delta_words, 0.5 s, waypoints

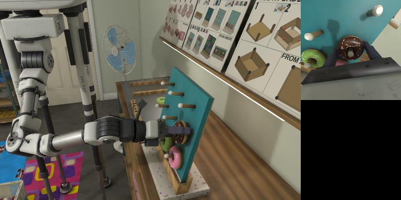R 85 406 590, 94 23 24, 33 -62 -71, 78. Base. Camera 1430, -1 44 90, 100 2 0

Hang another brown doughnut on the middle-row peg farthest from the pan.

R right 10 down 5 away 3 tipaway 0 open 11 B500500500
